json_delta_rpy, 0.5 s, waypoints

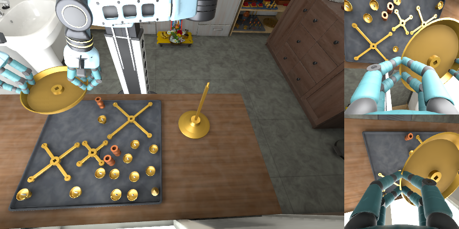R 505 -89 296, -4 25 -97, -13 96 26, 0, tips 19 -4 130, 19 7 131, -19 7 131, -19 -5 130. L 459 86 297, 11 -25 -96, 37 -89 27, 0, tips 18 5 130, 19 -6 130, -19 -6 130, -19 6 130. Base. Camera 773 387 686, -52 -3 -85, -14 99 5

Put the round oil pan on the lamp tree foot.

{"right": {"position": {"x": 12.9, "y": 25.8, "z": 46.8}, "rotation": {"roll": 0.1, "pitch": -0.2, "yaw": 4.1}, "thumb": {"thumb_x": -0.3, "thumb_y": 27.5, "thumb_z": -19.5}, "index": {"index_x": 0.0, "index_y": -39.3, "index_z": -33.5}, "middle": {"middle_x": 1.0, "middle_y": -39.0, "middle_z": -33.0}, "ring": {"ring_x": 0.0, "ring_y": 36.5, "ring_z": -31.6}}, "left": {"position": {"x": -1.9, "y": 21.3, "z": 47.4}, "rotation": {"roll": 0.0, "pitch": 0.1, "yaw": 4.3}, "thumb": {"thumb_x": 0.0, "thumb_y": -25.4, "thumb_z": -17.4}, "index": {"index_x": 0.0, "index_y": 37.2, "index_z": -31.3}, "middle": {"middle_x": 0.0, "middle_y": 37.1, "middle_z": -31.4}, "ring": {"ring_x": 0.0, "ring_y": -36.6, "ring_z": -30.7}}, "base": {"forward": 0.0, "left": 0.1, "turn_left": 0.0}}
